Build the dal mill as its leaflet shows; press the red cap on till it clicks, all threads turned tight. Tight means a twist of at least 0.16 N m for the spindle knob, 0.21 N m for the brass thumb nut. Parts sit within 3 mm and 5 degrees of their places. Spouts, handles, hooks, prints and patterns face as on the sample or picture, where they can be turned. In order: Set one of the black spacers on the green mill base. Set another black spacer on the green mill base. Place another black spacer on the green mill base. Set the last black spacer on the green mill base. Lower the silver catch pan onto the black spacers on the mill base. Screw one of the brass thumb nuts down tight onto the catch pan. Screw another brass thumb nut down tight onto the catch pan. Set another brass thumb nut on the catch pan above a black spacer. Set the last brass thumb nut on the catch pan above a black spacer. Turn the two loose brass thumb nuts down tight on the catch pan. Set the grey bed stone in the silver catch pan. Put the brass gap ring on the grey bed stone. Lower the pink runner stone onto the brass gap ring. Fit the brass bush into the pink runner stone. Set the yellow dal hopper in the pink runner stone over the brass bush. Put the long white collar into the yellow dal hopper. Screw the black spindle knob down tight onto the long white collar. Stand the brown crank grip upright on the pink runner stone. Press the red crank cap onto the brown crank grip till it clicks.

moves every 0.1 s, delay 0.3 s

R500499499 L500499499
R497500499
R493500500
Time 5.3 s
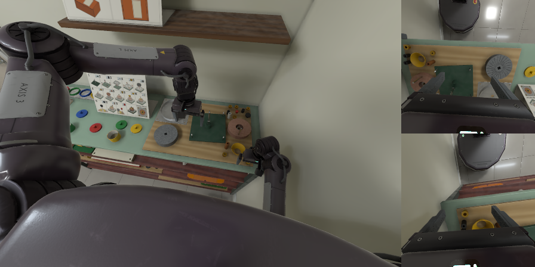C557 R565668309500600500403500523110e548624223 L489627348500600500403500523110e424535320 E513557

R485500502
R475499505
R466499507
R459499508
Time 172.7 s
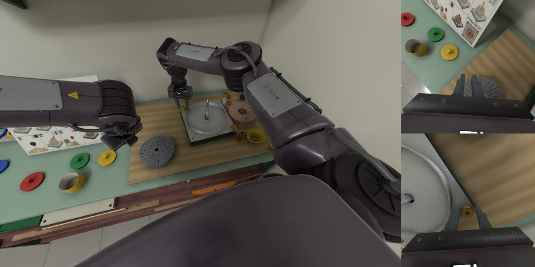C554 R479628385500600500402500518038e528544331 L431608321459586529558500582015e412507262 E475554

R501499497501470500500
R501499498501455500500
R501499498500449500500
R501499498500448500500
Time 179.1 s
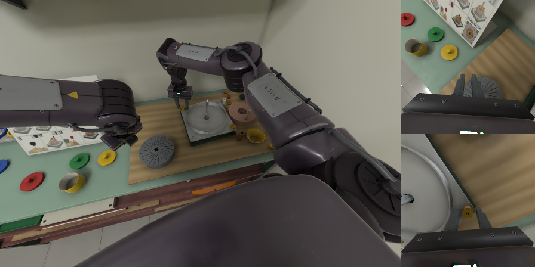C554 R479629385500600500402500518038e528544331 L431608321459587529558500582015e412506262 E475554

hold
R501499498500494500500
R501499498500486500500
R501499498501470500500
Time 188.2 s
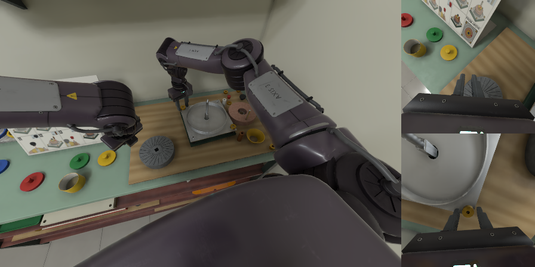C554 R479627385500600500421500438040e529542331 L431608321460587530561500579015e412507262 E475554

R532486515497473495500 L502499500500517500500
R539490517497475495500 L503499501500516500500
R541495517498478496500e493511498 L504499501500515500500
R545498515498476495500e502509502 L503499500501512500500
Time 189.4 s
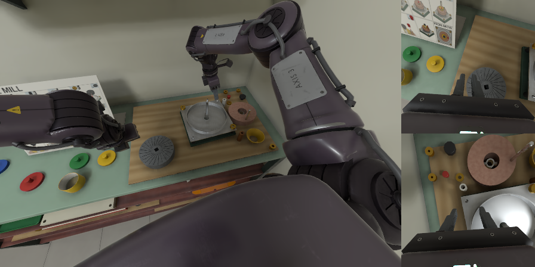C554 R526617400525596509531501405052e546528332 L433608322479586546591500542015e400507251 E475554

R530504539505470494500e513519505
R532507536505469495500e522518503
R535510533506469496500e530517501
R537514530506471497500e534521498
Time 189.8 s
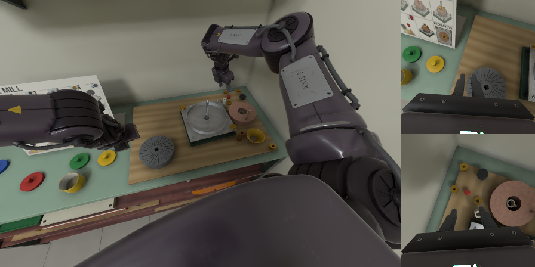C554 R539618415526594523566500425052e551532333 L433608322479586545591500542015e400507251 E475554

R536516525506472498500e534524497
R532514521506475499500e528520496
R525511516505480499500e516515497
R516507511504485499500e509510498
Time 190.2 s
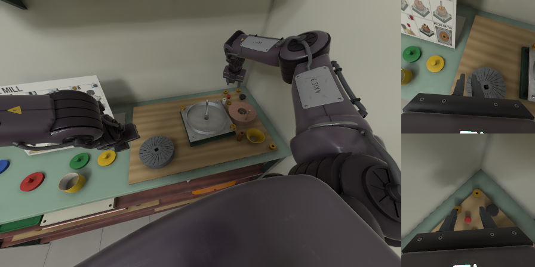C554 R554624430517590540592500462052e564539333 L433608322479586546591500542015e400507251 E475554

R509504506503490500500e504508500
R505501502 L499499498
R502500499501499500500
hold
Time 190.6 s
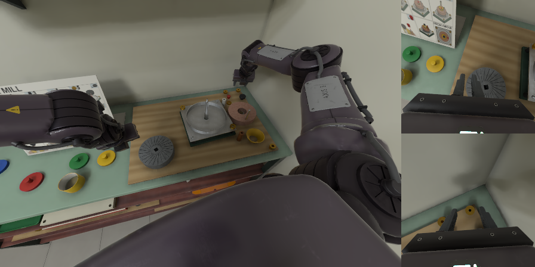C554 R565628437506587549599500489052e574545331 L432608322479586546591500542015e399507250 E475554

R500498498500500500500
hold
hold
R499499497
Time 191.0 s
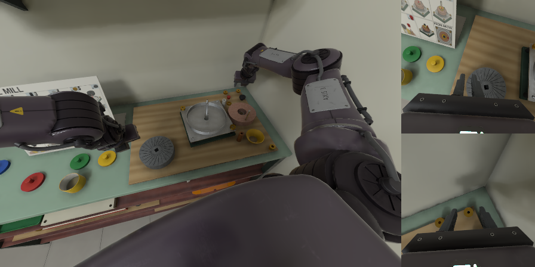C554 R566630437504586550600500491052e575547331 L433609322479586546591500542015e400507251 E475554

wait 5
R499498498
R498498498
hold
hold
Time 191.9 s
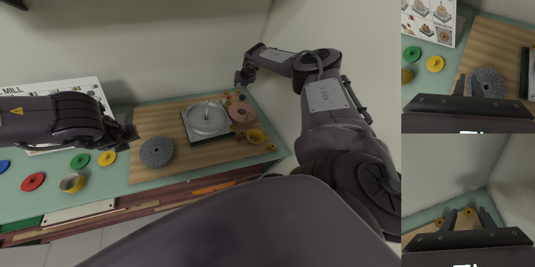C554 R566630437504587550600500491052e575547331 L433609322479586546591500542015e400507251 E475554

R500498498
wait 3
R499503497
R499508497
R500515497
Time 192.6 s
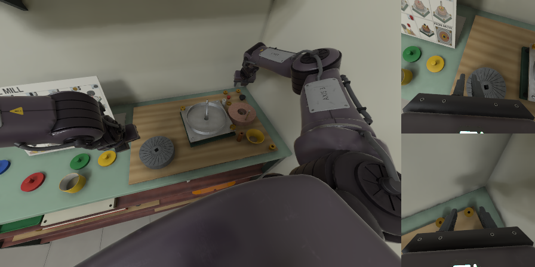C554 R565630437504587550600500491052e575547331 L433609322479586546591500542015e400507251 E475554

R500519497
R500516497
R500510498
hold
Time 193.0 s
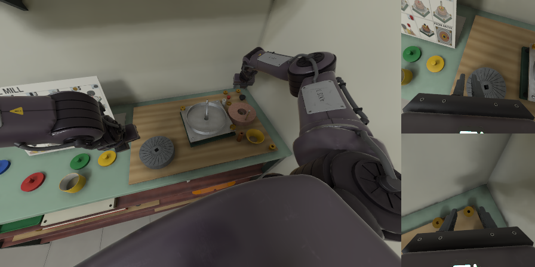C554 R565635437504587550600500491052e574549331 L433609322479586546591500542015e400507251 E475554

hold
R500498497500500500460
R500499498500500500460
R500499498500500500460
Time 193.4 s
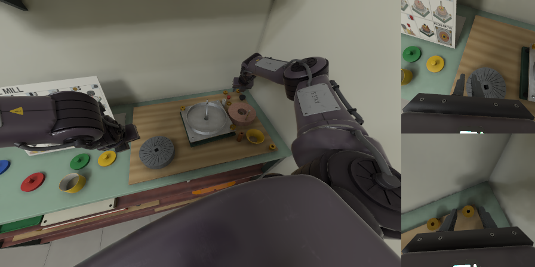C554 R565639437504587550600500491052e573552331 L433609322479586546591500542015e400507251 E475554

R499499498500500500460
R499498497500500500466
R499498497
hold
hold
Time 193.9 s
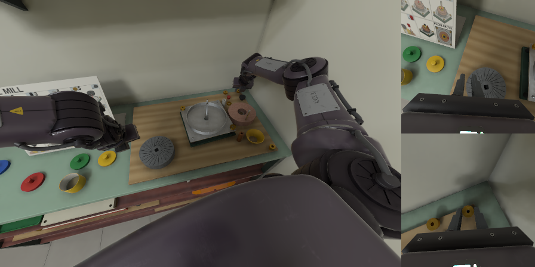C554 R565640437504587550600500491027e573552332 L433609322479586546591500542015e400507251 E475554

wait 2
R500492498
R499484497
R496472492500502500500
R491462485
R485458477500502500500
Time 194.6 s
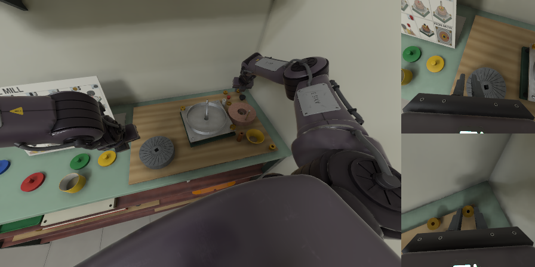C554 R565639437504587550600500491027e573552331 L433609322479586545591500542015e400507251 E475554

R482459472500502500500
R480460469500502500500
R478461468500503500500
R478462468
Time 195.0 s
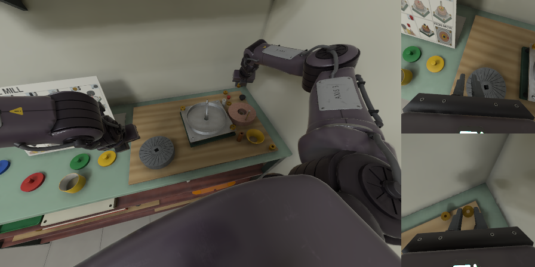C554 R560622430506586550599500488026e584540326 L433609322479586546591500542015e400507251 E475554

R477463467499502500500
R476466465499503500500
R474471462499503499500
R471478459499503500500
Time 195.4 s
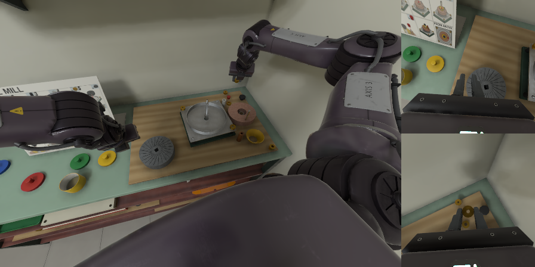C554 R551605417507586550599501485026e590534322 L433609322479586545591500542015e400507251 E475554

R469485457500502500500e492485499
R469492456500502500500e488479499
R469496455499503500500e484477500
R468499455499503500500e479472500
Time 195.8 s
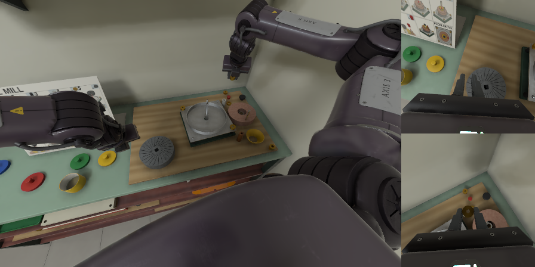C554 R541594403509586549598500481026e591531321 L433609322479586545591500542015e400507251 E475554

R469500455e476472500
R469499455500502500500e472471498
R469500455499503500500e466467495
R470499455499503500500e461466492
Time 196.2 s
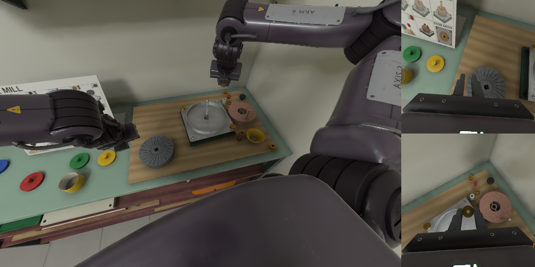C554 R527592384511586549598500478026e585520320 L433608322479586545591500542015e400507251 E475554

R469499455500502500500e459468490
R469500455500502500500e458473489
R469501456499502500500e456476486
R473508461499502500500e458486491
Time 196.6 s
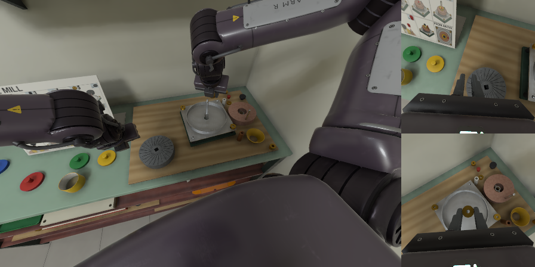C554 R512592362513586549597500474025e567502316 L433608322479586545591500542015e400507251 E475554

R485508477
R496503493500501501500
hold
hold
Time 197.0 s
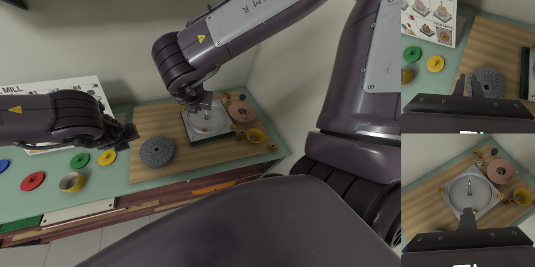C554 R500593346515586548596500471000e553495312 L433608322479586546591500542015e400507252 E475554

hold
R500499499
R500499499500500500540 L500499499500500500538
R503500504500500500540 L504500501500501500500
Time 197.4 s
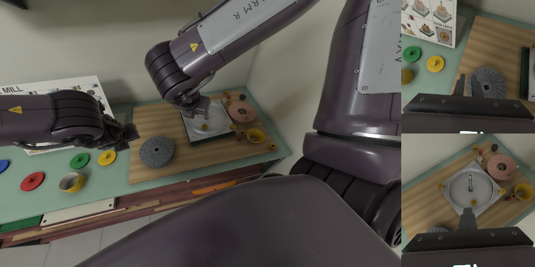C554 R499594344515586548596500470000e551495312 L433609322479586545591500542015e400507251 E475554

R506500510500499500540 L510501503500503500500
R512501522500499500540 L521502508500506500500
R518501534500498500535 L531503512500509500500
R523502542500497500500 L539504516500512500500
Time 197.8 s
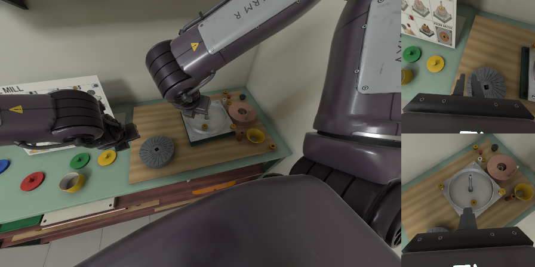C554 R500594346515586548596500471010e553496313 L434609323479586546591500541023e401507253 E475554

R525502546500497500500 L546505519500513500500e524504525
R525502547500497500500e526520511 L549505519500514500500e527504526
R524501546501497500500e528528515 L549505519500515500500e525507524
R524502546501497500500e526532515 L548505519500515500500e525509522
